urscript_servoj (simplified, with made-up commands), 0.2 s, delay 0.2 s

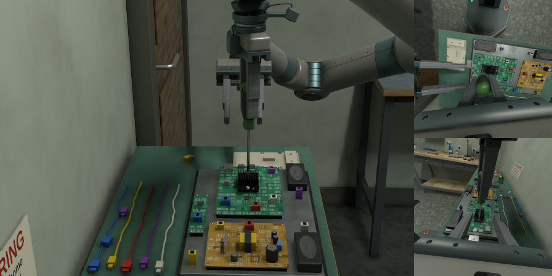R joints 54 37 -39 112 -76 71 -32, 554 -35 145, -3 88 -47, 100 4 0, 60. L joints 131 16 -118 103 126 -71 89, 538 34 190, 0 1 -100, -32 95 0, 33. Torso joints 614. Base. Camera 497 1234 629, 10 -92 -39, -99 -10 -2
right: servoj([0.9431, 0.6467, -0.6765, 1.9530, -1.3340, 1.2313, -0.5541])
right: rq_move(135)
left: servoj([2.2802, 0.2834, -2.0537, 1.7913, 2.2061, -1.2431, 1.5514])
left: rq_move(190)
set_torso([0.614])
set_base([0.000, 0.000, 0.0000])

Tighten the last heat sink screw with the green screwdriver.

left: servoj([2.1302, 0.3468, -1.8518, 1.7953, 2.0649, -1.3996, 0.5093])
left: rq_move(209)
set_base([0.000, 0.000, 0.0004])
